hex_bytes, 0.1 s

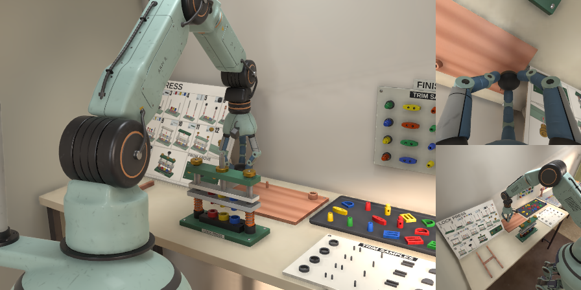R 46 511 1450, 0 100 1, -76 -1 65, 35, tips 0 -25 146, 23 13 146, -22 13 146. Base. Camera 610, -1 30 95, 100 3 0

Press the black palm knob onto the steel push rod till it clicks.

8CD79C747800800800DC5800800800800800800800800800800800800
